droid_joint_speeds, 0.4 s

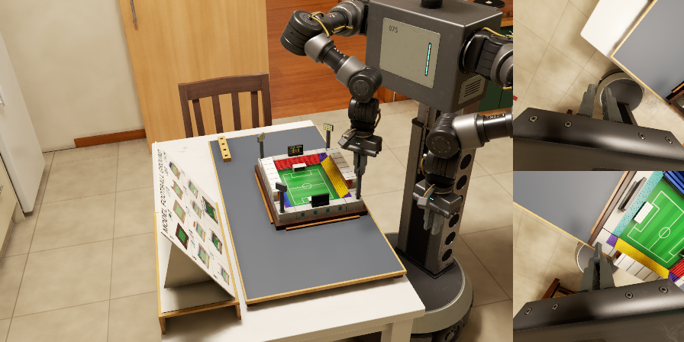R joints 101 -14 -114 106 -62 3 7, 367 57 198, 0 0 -100, 36 -93 0, 7. L joints 102 55 -122 125 -67 -7 -22, 401 360 186, 0 0 -100, 1 -100 0, 15. Torso joints 796. Base. Camera 1333 978 1090, -45 -70 -56, -82 57 -6

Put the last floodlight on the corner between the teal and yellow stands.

[-0.05, -0.01, -0.04, -0.03, 0.01, -0.04, -0.02, 1.00, 0.00, 0.00, 0.00, 0.00, 0.00, 0.00, 0.00, 0.87, 0.000, 0.000, 0.000, 0.000]
